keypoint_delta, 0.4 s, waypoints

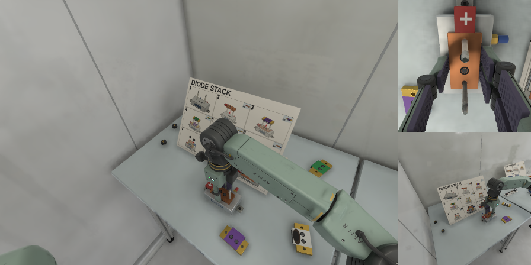R 12 562 325, 0 100 0, 63 0 78, 37. Base. Camera 612, -8 67 73, 99 11 0

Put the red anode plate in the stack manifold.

R500501500494500492506500508
